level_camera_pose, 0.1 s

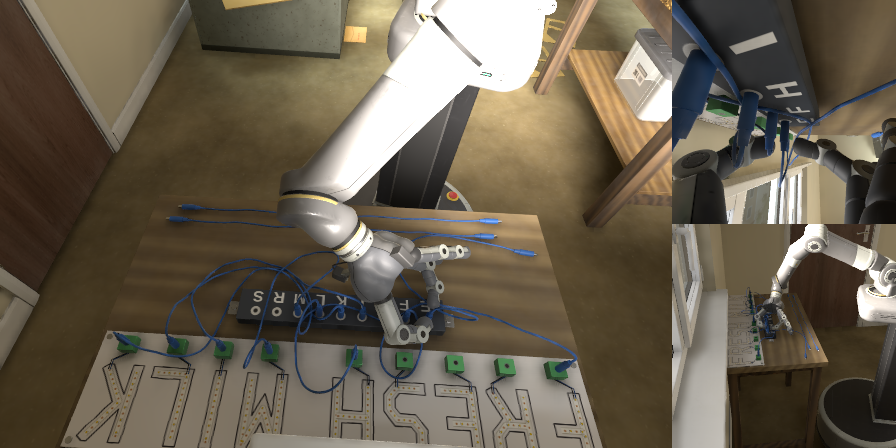R 165 595 239, 70 61 -36, 44 2 90, 20, tips 0 -23 158, 30 121 160, 0 21 160, -30 121 160. Base. Camera 645, 1 82 58, 100 -2 0
R541649310570561464544502590020t500500500i500500500m500500500r500500500 B500500500

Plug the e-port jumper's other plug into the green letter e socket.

R539647311570561464544503590024t500497500i500504497m500501500r500504497
